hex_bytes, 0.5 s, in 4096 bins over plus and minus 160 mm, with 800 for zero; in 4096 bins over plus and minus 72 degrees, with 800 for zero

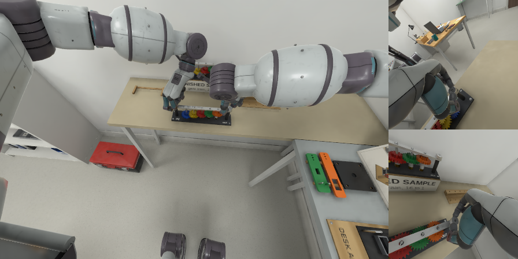R 160 498 423, 0 100 0, 78 0 62, 9, tips 24 37 133, 26 76 135, 9 56 79. L -82 498 444, 0 100 0, 52 -1 86, 8, tips 25 -38 133, 26 -77 135, 9 -56 79. Base. Camera 577, 0 84 54, 100 0 0

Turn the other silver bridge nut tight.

7FF8098017FD80178AE957FC74E8477E28AB8548008008008018087FF7FF803790EAF7ED8A38367E7752851800800800800800800
